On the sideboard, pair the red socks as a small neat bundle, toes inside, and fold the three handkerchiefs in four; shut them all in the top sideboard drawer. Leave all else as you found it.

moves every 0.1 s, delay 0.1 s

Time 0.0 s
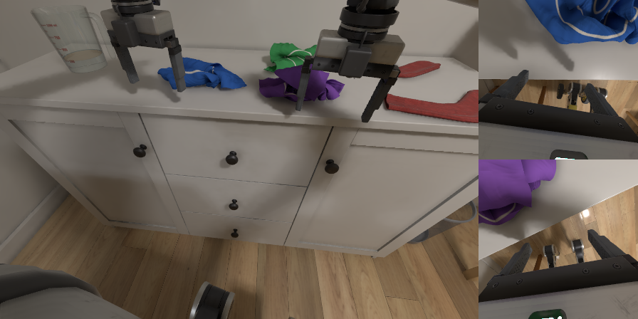C546 R546553331500600500594500466110e589509274 L458549353500600500594500466110e406505304 E519546

hold
R500499500 L500499500
R500496500e500496500 L500496500e500496500
R500491500e500491500 L500491500e500491500
R500487500e500487500 L500487500e500487500
R500484500e500484500 L500484500e500483500
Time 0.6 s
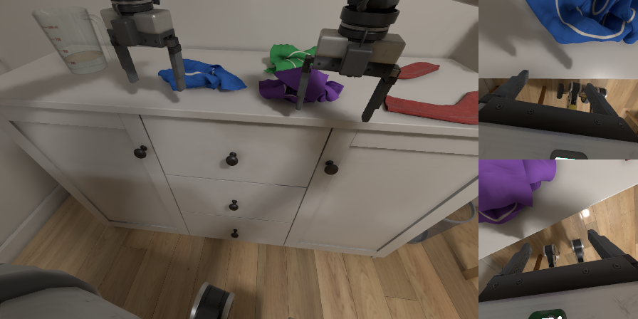C546 R546553331500600500594500466110e589509274 L458549353500600500594500466110e406505304 E519546

R500480500e500480500 L500481500e500480500
R500477500e500478500 L500477500e500478500
R500474500e499476500 L500474500e501477500
R500475500e499477500 L500475500e501478500
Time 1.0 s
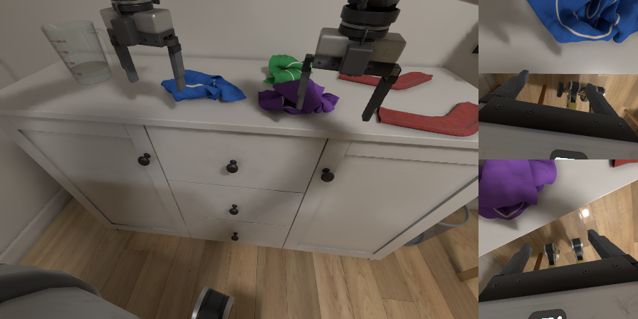C546 R546552331500600500594500466110e589509274 L458548353500600500594500466110e406504304 E519546

R500478500e500479500 L500478500e500479500
R500480500e500479500 L500480500e500479500
R500480500e500479500 L500479500e500479500
R500478500e500479500 L500478500e500479500
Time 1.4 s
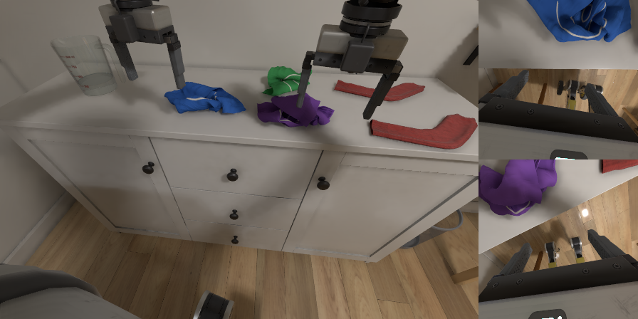C546 R546551331500600500594500466110e589509274 L458547353500600500594500466110e406504304 E519546

R500478500e500479500 L500478500e500479500
R500480500e500479500 L500480500e500480500
R500481500e500480500 L500481500e500480500
R500481500e500480500 L500481500e500480500
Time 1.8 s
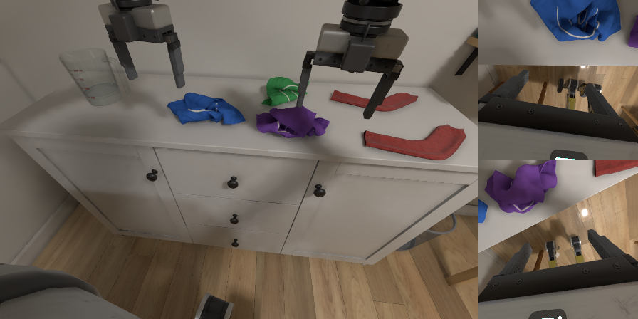C546 R546551331500600500594500466110e589508274 L458547353500600500594500466110e406504304 E519546

R500481500e500481500 L500481500e500480500
R500480500e500481500 L500481500e500481500
R500480500e500481500 L500481500e500481500
R500481500e500480500 L500481500e500481500
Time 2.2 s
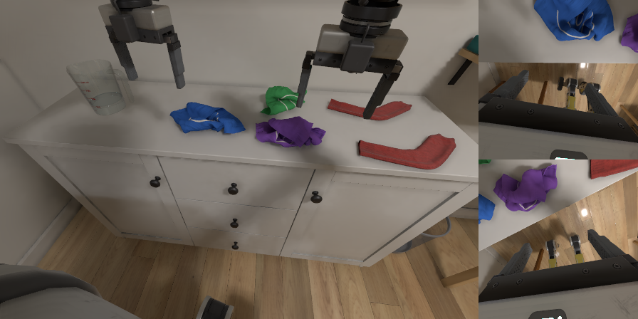C546 R546551331500600500594500466110e589509274 L458547353500600500594500466110e406504304 E519546

R500481500e500480500 L500481500e500481500
R500481500e500481500 L500481500e500481500
R500481500e500481500 L500481500e500481500
R500482500e500481500 L500481500e500481500
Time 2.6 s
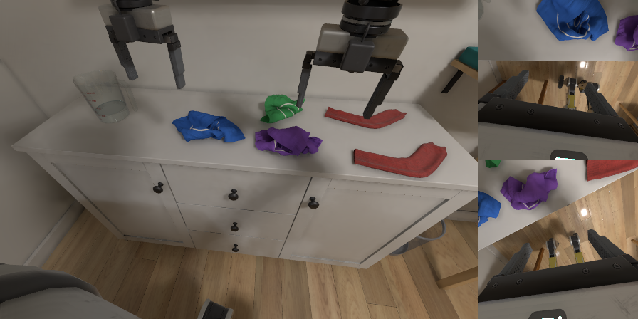C546 R546551331500600500594500466110e589508274 L458547353500600500594500466110e406504304 E519546

R500481500e500481500 L500480500e500481500
R500481500e500481500 L500481500e500481500
R500480500e500481500 L500481500e500481500
R500481500e500481500 L500481500e500481500
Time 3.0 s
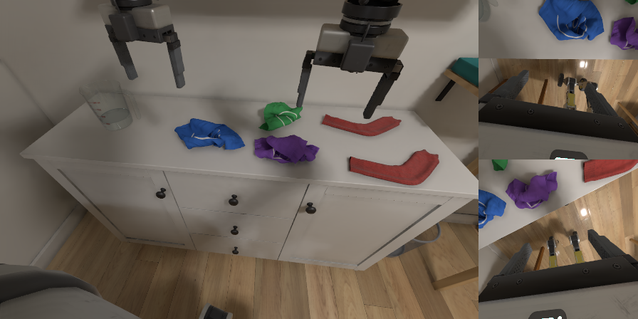C546 R546551331500600500594500466110e589508274 L458547353500600500594500466110e406504304 E519546

R500481500e500481500 L500481500e500481500
R500482500e500482500 L500482500e500481500
R500482500e500482500 L500482500e500481500
R500482500e500482500 L500482500e500481500
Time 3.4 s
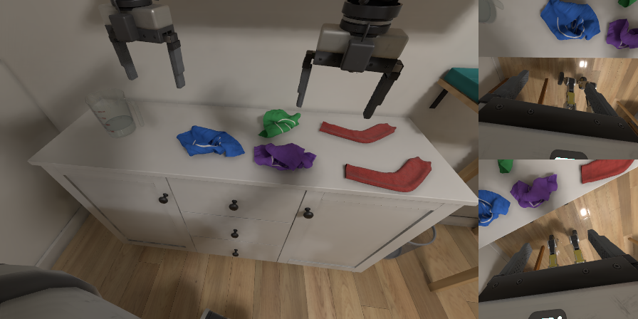C546 R546551331500600500594500466110e589508274 L458547353500600500594500466110e406504304 E519546

R500481500e500481500 L500481500e500481500
R500481500e500481500 L500481500e500481500
R500483500e501482500 L500483500e499482500
R500487500e502483500 L500487500e499483500
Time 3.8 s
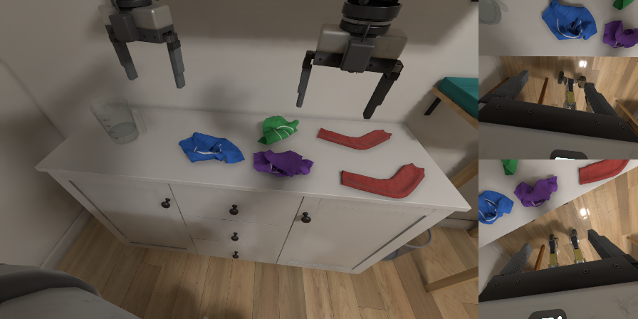C546 R546551331500600500594500466110e589508274 L458547353500600500594500466110e406504304 E519546

R500492500e501488500 L500491500e499488500
R500496500 Le499495500
L500499500
hold
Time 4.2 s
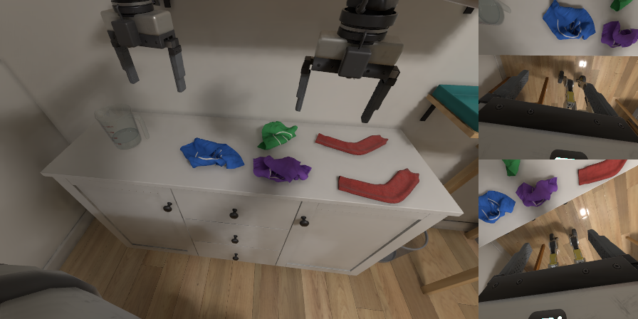C546 R546553331500600500594500466110e589509274 L458549353500600500594500466110e406505305 E519546

hold
hold
E490500
E466500
E440500
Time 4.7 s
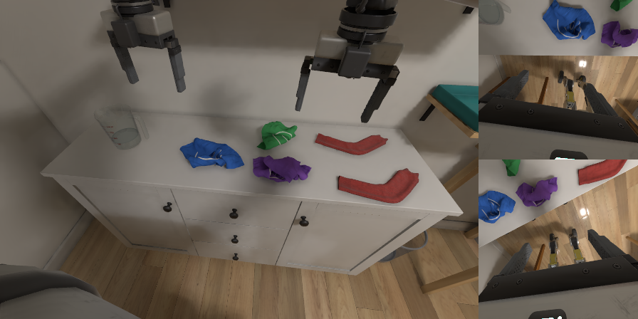C546 R545553331500600500594500467110e589509275 L457549353500600500594500467110e405505304 E519546

E426501
E435501
hold
hold
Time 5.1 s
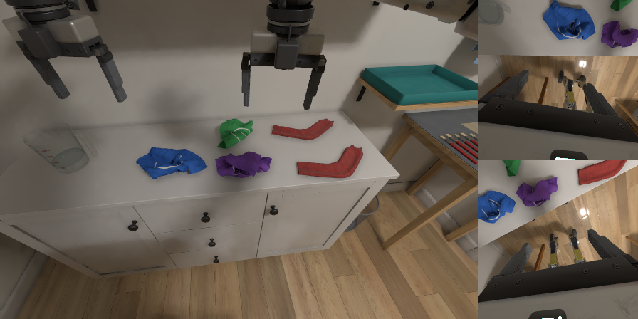C546 R517553339500600500600500492110e574509296 L426549337500600500600500492110e389505276 E504546

hold
hold
hold
hold
hold
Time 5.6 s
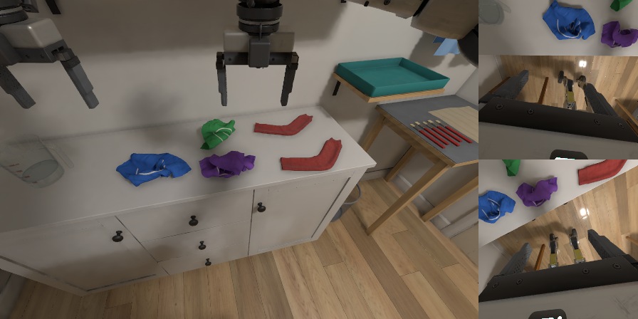C546 R510553340500600500600500499110e569509301 L419549332500600500600500499110e386505269 E500546

E500506
E500527
E500552
E500567
E500560
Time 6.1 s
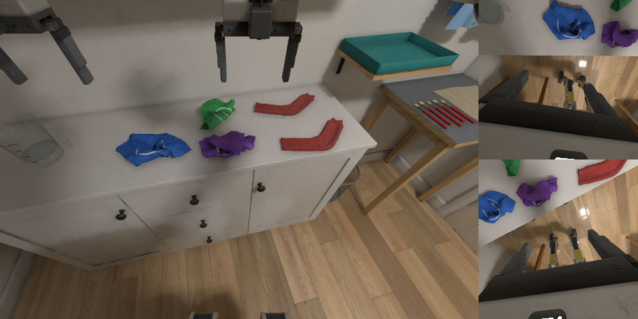C553 R510550342500600500600500499110e569507303 L419546334500600500600500499110e386502271 E500553

hold
hold
hold
hold
